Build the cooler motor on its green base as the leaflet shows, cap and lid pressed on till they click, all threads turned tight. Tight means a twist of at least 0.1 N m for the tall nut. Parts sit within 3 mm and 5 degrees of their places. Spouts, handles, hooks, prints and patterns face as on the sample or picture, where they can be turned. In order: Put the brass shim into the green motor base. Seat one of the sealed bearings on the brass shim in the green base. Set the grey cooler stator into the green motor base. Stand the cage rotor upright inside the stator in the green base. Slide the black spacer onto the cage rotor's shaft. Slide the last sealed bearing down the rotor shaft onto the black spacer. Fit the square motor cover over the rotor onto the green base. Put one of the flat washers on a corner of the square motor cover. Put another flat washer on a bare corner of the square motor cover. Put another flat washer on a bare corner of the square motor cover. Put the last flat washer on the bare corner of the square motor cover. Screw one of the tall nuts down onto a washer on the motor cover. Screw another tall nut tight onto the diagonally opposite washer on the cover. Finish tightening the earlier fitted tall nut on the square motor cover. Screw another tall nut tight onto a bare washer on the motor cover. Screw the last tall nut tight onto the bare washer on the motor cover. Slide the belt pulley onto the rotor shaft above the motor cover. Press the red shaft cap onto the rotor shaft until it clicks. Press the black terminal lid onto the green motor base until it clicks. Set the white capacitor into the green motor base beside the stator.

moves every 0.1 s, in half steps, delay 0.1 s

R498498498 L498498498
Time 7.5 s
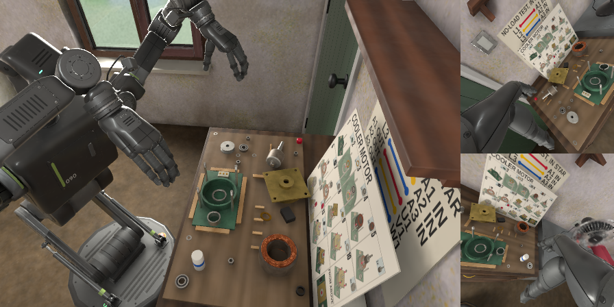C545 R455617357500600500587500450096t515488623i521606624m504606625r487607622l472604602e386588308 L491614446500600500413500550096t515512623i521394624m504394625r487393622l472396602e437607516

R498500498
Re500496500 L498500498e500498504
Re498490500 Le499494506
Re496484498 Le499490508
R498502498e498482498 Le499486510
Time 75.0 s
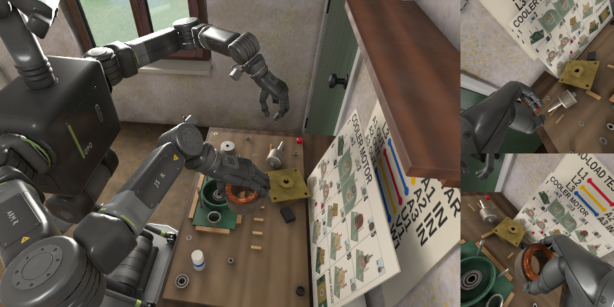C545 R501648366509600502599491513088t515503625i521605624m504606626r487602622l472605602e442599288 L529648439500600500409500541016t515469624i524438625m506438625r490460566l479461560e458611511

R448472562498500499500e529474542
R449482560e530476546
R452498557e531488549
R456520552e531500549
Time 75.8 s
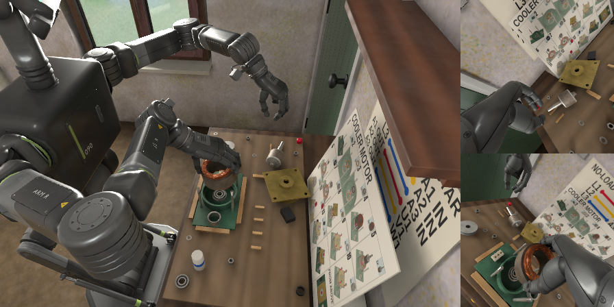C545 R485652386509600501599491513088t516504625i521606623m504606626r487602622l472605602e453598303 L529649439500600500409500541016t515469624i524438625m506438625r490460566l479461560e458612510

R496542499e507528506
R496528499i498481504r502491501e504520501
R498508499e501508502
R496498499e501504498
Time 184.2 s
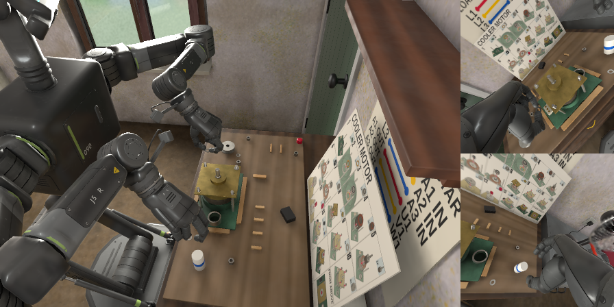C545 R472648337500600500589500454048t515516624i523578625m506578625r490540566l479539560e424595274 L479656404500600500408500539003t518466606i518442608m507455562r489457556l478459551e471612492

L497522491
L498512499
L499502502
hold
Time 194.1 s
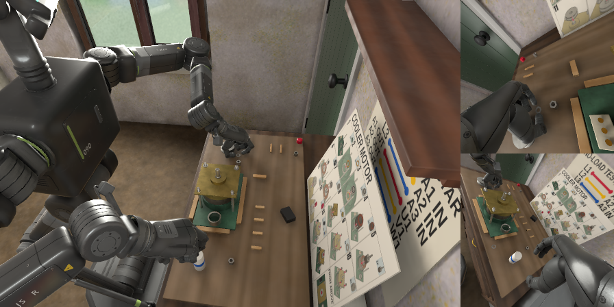C545 R470648323500600500589500546048t515516624i523578625m506578625r490540566l479539560e389608262 L501688432500600500405500470010t518471606i518435607m507457575r490460566l478461559e463627502

Lt499495500i500504500
Lt500495500
Li501505500
Li500504500
Li500504501
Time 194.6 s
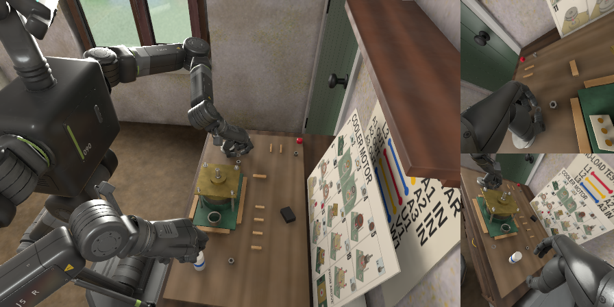C545 R470648323500600500589500546048t515516624i523578625m506578625r490540566l479539560e389608262 L501688432500600500405500470004t518467606i518439607m507457575r490460566l478461559e463627502

Lt500499500i501504501
Lt500498500i501505500
L498502501t500501500i500501500
Lt500498498i500502498m500500498r500500499l501500499
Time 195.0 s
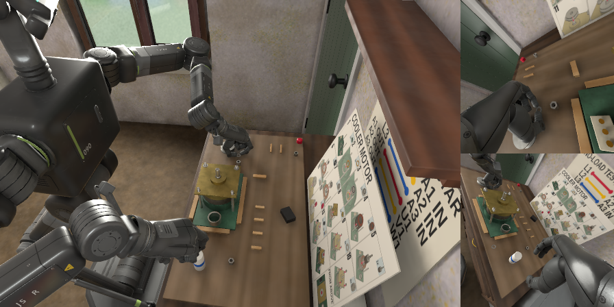C545 R470648323500600500589500546048t515516624i523578625m506578625r490540566l479539560e389608262 L501688432501600500405501470002t518466607i519442608m507457575r490460566l478461559e463627502

Lt500496497i500504497m500500497r500500497l501500497
Lm500500497
Lt501495498m500500497r500500497
Lm500500497r500500497l501500498
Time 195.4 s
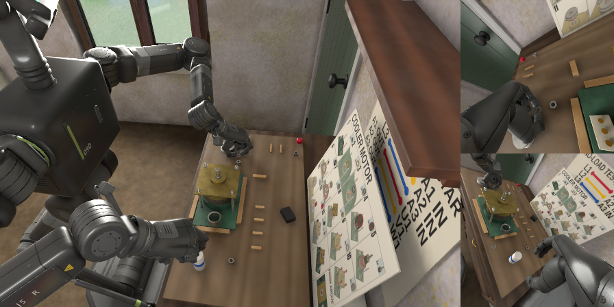C545 R470648323500600500589500546048t515516624i523578625m506578625r490540566l479539560e389608262 L501688432501600500405501470002t518466606i518442607m507457572r490460563l479461557e463627502

Lm500500497l501499498
L498498501m500500497r500500497l500499498
L498490501m500500497r500500497l500500498
L499480502
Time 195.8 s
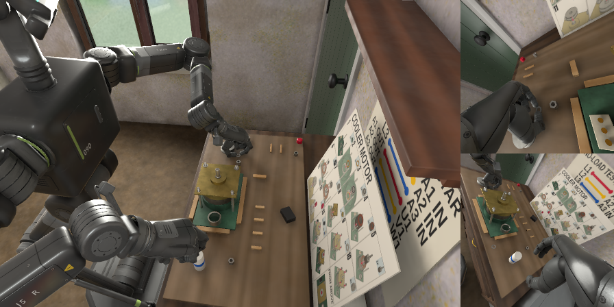C545 R470648323500600500589500546048t515516624i523578625m506578625r490540566l479539560e389608262 L501688432500600500404500470002t518466606i518442607m507457568r490460560l479460554e463627502

L502468501m500500497r500499497l500499498
L500470500t500496498l500499498e502482501
Lt500498499i500503500m500499498r500498499l500499499e502484501
L499494502m500499501r500499501l500500501
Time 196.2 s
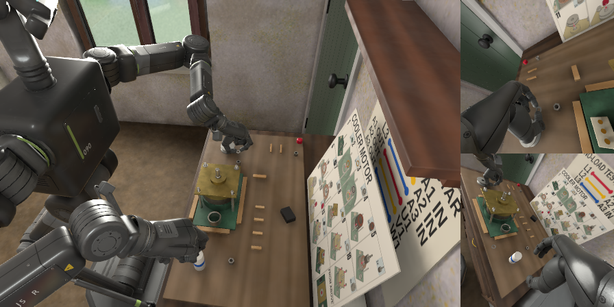C545 R470648323500600500589500546048t515516624i523578625m506578625r490540566l479539560e389608262 L501683432500600500404500470002t518466606i518442607m507457565r490459557l479459552e463625502

Li500502499m500499502r500499502l500500502
Lm500500503
L499494502
L498474499r500500501l501501501
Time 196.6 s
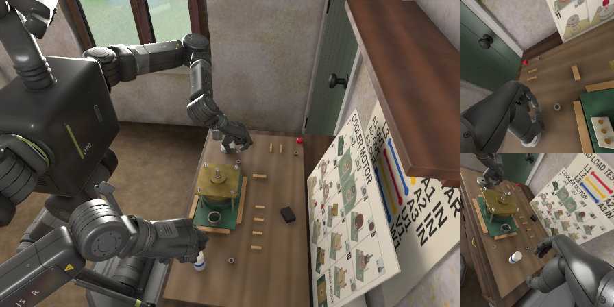C545 R470648323500600500589500546048t515516624i523578625m506578625r490540566l479539560e389608262 L501682432500600500404500470003t518466606i518442608m507456567r490458559l478459554e464624502

L498450493
L497426474500502500500
L497414453500504500500
L494418427500508500500e543462440
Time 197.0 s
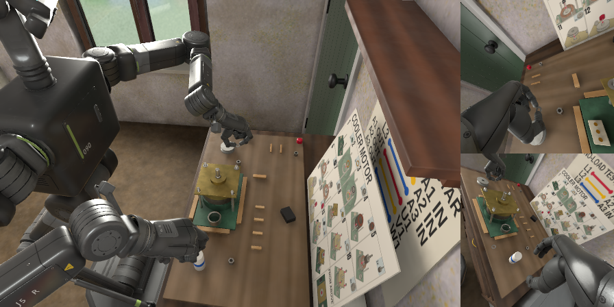C545 R470648323500600500589500546048t515516624i523578625m506578625r490540566l479539560e389608262 L501672429500600500404500471002t518466606i518442608m507456567r490458560l479460554e465621501

L493432410499508502500e548466422
L493446398499508502500e549472406
L491454397500508500500e541464402
L489458395500510500500e534446399
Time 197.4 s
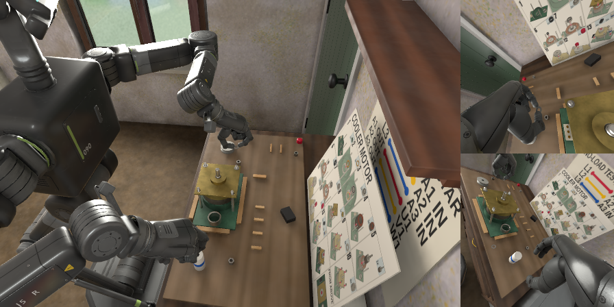C545 R470648323500600500589500546048t515516624i523578625m506578625r490540566l479539560e389608262 L500660414500600500403500475002t518466606i518442608m507456567r490458560l479460554e474614487

L491458397500510500500e523428400
L491458395500510500500e517442401
L491464395500510500500e511462399
L491492402498508499500
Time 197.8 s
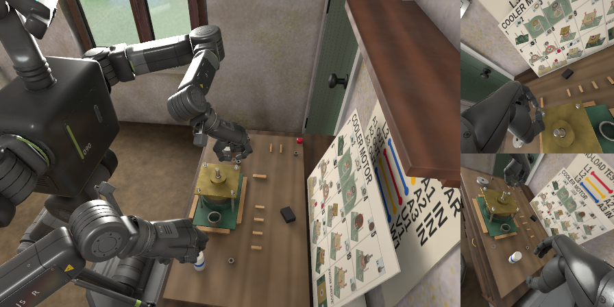C545 R470648322500600500589500546048t515516624i523578625m506578625r490540566l479539560e389608262 L498651389500600501402500483002t518466606i518442608m507456567r490458560l479460554e479603467

L494524415498508499500
L495544446
L497546476
L499530498
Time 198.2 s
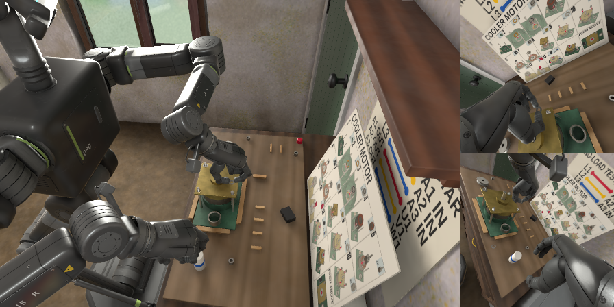C545 R470648322500600501589500546048t515516624i523578625m506578625r490540566l479539560e389608262 L497656374499600501401499487002t518466606i518442608m507456567r490458560l479460554e480604451

L498516501
L499504502
L498502501
hold
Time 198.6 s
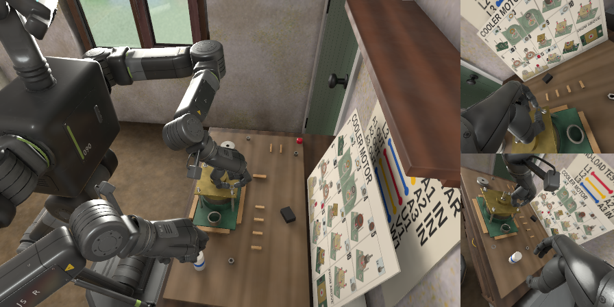C545 R470648323500600500589500546048t515516624i523578625m506578625r490540566l479539560e389608262 L497660374500600500401500487002t518466606i518442608m507456567r490458560l479460554e480607450

L499500502
hold
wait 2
L498506501
L500514500
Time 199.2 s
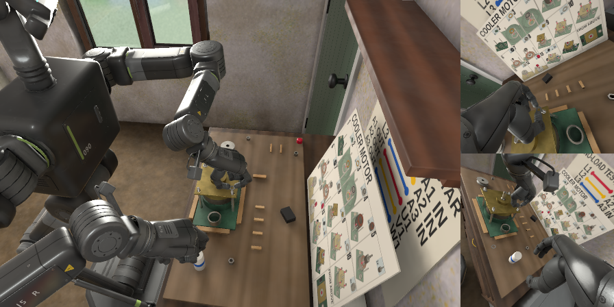C545 R470648322500600500589500546048t515516624i523578625m506578625r490540566l479539560e389608262 L497660374500600500401500487002t518466606i518442608m507456567r490458560l479460554e480607450

L500518500
L499516502
hold
hold
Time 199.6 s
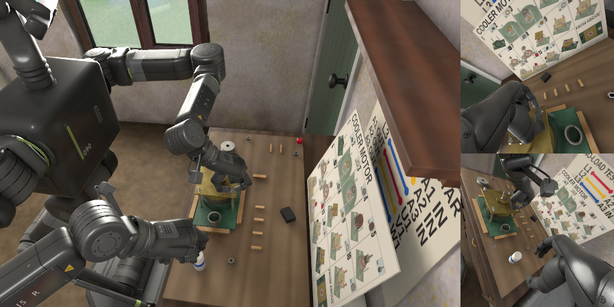C545 R470648322500600500589500546048t515516624i523578625m506578625r490540566l479539560e389608262 L497663374500600500401500487002t518466606i518442608m507456567r490458560l479460554e481609449

hold
L499504502
L499510502
hold
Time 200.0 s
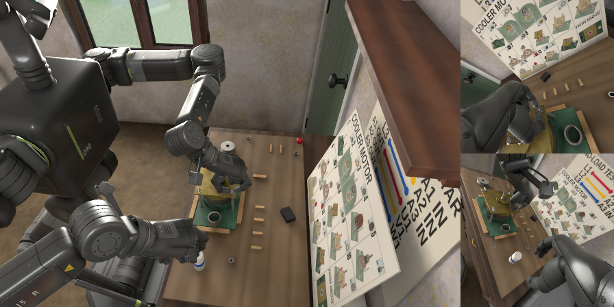C545 R470648322500600500589500546048t515516624i523578625m506578625r490540566l479539560e389608262 L497664374500600500401500487002t518466606i518442608m507456567r490458560l479460554e481609449

L498502501
hold
hold
L499498504t500499500i500501500
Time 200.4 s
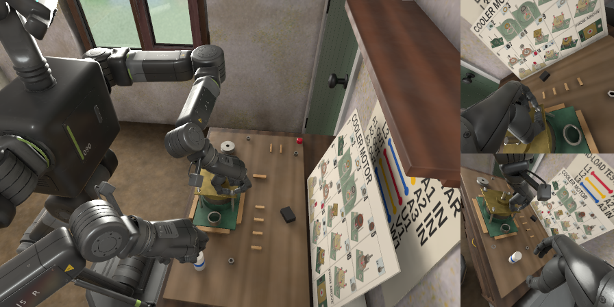C545 R470648322500600500589500546048t515516624i523578625m506578625r490540566l479539560e389608262 L497665374500600500401500487002t518466606i518442608m507456567r490458560l479460554e481610449

Lt499500500i500501500e500492500
Lt500501500i500499500
Lt500502500i500498500
Lt501503500i500497500
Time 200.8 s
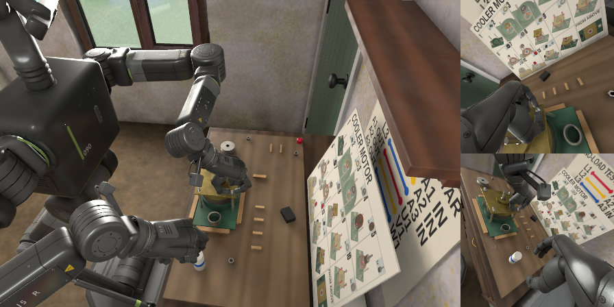C545 R470648323500600500589500546048t515516624i523578625m506578625r490540566l479539560e389608262 L497665374500600500401500487003t517467606i518442608m507456567r490458560l479460554e481609449

Lt500503500i499495500m500500503r500500502l500500502
Lm500501505r500501504
Lm499500505r500501505
L499492502m499500504r500502503l500500502
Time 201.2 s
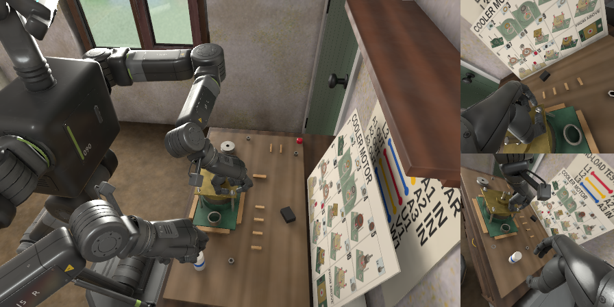C545 R470648322500600500589500546048t515516624i523578625m506578625r490540566l479539560e389608262 L497665374500600500401500487008t518470606i518437608m507456570r491459562l479460556e481609449

L499480502r499500502
L499470502r499500501l500500502
L498466501
L498474501r500500501
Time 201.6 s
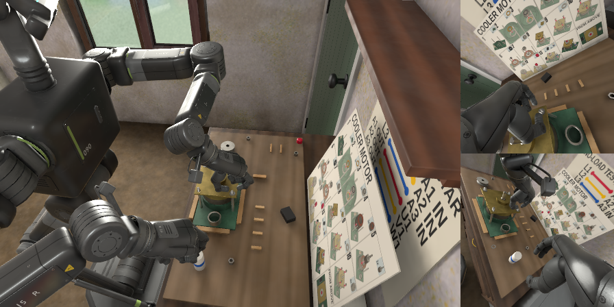C545 R470648322500600500589500546048t515516624i523578625m506578625r490540566l479539560e389608262 L497662374500600500401500487009t517470606i518436608m506457574r490460565l479460558e480608450

Ll500501501
hold
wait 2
Rt500497501i500504501m500496498
Rt500488502i497513502m499480487
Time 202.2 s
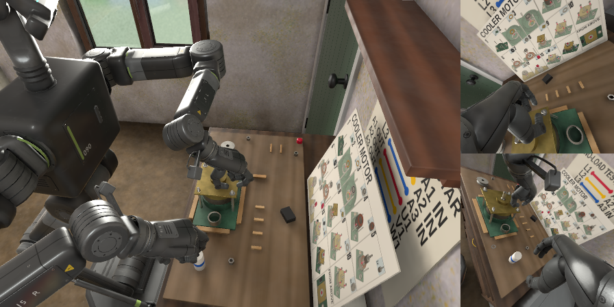C545 R470648322500600500589500546048t515516624i523578625m506578625r490540566l479539560e389608262 L497659374500600500401500487009t517470606i518436608m506457574r490460566l478461559e480606450

Rt500479500i495520500m499471472
Rt500477498i493519499m500472458
Rt500483497i494515497m501485464
Rm501495478
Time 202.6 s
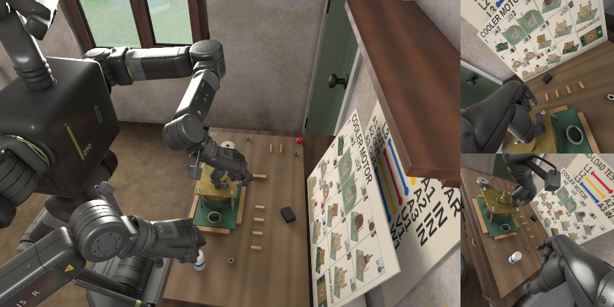C545 R470648322500600500589500546058t515501626i520594626m505553605r490540566l479539560e389608262 L497659374500600500401500487009t517470606i518436608m506457574r490460566l478461559e480606450

hold
Rm500500497
hold
Rt500507502i500498501m500500499 L499494504
R499490504500504500500t500511501i500493501 L499476510
